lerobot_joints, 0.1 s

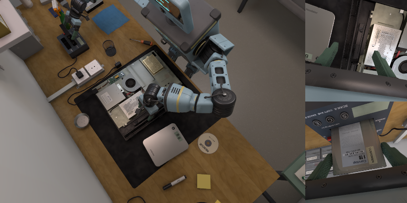R joints 80 94 -61 106 73 -43 -155, 518 -558 146, 70 -5 -71, 7 100 0, 110. L joints 148 45 -120 114 95 -67 59, 510 214 181, 29 -3 -96, -11 -99 0, 80. Torso joints 430. Base. Camera 652 479 1237, -19 -25 -95, -75 67 -3
{"right_j1.pos": 79.8, "right_j2.pos": 94.1, "right_j3.pos": -60.9, "right_j4.pos": 106.3, "right_j5.pos": 73.2, "right_j6.pos": -42.7, "right_j7.pos": -154.6, "right_grip.pos": 100, "left_j1.pos": 147.8, "left_j2.pos": 44.7, "left_j3.pos": -120.1, "left_j4.pos": 113.9, "left_j5.pos": 94.8, "left_j6.pos": -67.5, "left_j7.pos": 59.1, "left_grip.pos": 73, "t1.pos": 429.9, "forward.pos": 0.0, "left.pos": 0.0, "turn_left.pos": 0.0}

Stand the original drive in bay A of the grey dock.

{"right_j1.pos": 81.1, "right_j2.pos": 97.8, "right_j3.pos": -58.2, "right_j4.pos": 109.9, "right_j5.pos": 77.3, "right_j6.pos": -47.6, "right_j7.pos": -156.1, "right_grip.pos": 100, "left_j1.pos": 147.8, "left_j2.pos": 44.7, "left_j3.pos": -120.1, "left_j4.pos": 113.9, "left_j5.pos": 94.8, "left_j6.pos": -67.5, "left_j7.pos": 59.1, "left_grip.pos": 73, "t1.pos": 429.9, "forward.pos": 0.0, "left.pos": 0.1, "turn_left.pos": 0.0}
